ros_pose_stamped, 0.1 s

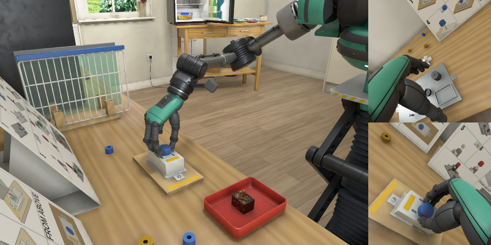R 546 -291 72, -1 0 -100, 100 2 -1, 26, tips 15 25 125, 24 66 126, 7 67 126, -10 40 66, -22 39 60. L 456 247 210, 0 0 -100, -100 0 0, 96, tips 15 12 123, 21 -106 124, 4 -106 125, -13 -107 122, -28 -104 102. Base. Camera 849 259 420, -51 -76 -41, -83 56 -2
right_pose: {position: {x: 0.5456, y: -0.2907, z: 0.0718}, orientation: {x: -0.699, y: -0.715, z: 0.001, w: 0.004}}
right_gripper: {position: 0.0264}
right_thumb: {thumb_x: 0.0148, thumb_y: 0.0251, thumb_z: 0.1254}
right_index: {index_x: 0.0243, index_y: 0.0665, index_z: 0.1261}
right_middle: {middle_x: 0.0067, middle_y: 0.0666, middle_z: 0.1263}
right_ring: {ring_x: -0.0095, ring_y: 0.0401, ring_z: 0.0662}
right_little: {little_x: -0.0215, little_y: 0.0389, little_z: 0.0599}
left_pose: {position: {x: 0.4558, y: 0.2466, z: 0.2098}, orientation: {x: 0.706, y: -0.708, z: 0.001, w: 0.000}}
left_gripper: {position: 0.0960}
left_thumb: {thumb_x: 0.0150, thumb_y: 0.0120, thumb_z: 0.1231}
left_index: {index_x: 0.0211, index_y: -0.1057, index_z: 0.1242}
left_middle: {middle_x: 0.0040, middle_y: -0.1062, middle_z: 0.1253}
left_ring: {ring_x: -0.0126, ring_y: -0.1069, ring_z: 0.1215}
left_little: {little_x: -0.0281, little_y: -0.1044, little_z: 0.1022}
base: {forward: 0.0000, left: 0.0000, turn_left: 0.000}

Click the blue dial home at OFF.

right_pose: {position: {x: 0.5457, y: -0.2907, z: 0.0734}, orientation: {x: -0.699, y: -0.715, z: 0.001, w: 0.005}}
right_gripper: {position: 0.0115}
right_thumb: {thumb_x: 0.0158, thumb_y: 0.0381, thumb_z: 0.1214}
right_index: {index_x: 0.0234, index_y: 0.0624, index_z: 0.1241}
right_middle: {middle_x: 0.0057, middle_y: 0.0626, middle_z: 0.1233}
right_ring: {ring_x: -0.0095, ring_y: 0.0401, ring_z: 0.0632}
right_little: {little_x: -0.0205, little_y: 0.0389, little_z: 0.0569}
left_pose: {position: {x: 0.4558, y: 0.2466, z: 0.2096}, orientation: {x: 0.706, y: -0.708, z: 0.001, w: 0.001}}
